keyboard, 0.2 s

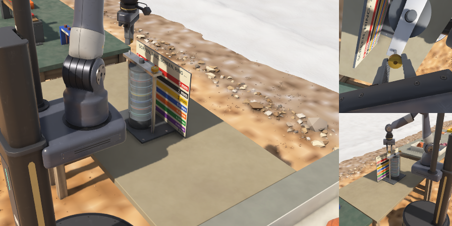R -131 621 1529, 0 100 1, -26 1 -97, 28. Base. Camera 975, 3 53 85, 100 -5 0

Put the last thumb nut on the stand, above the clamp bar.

> d1 f19 x10
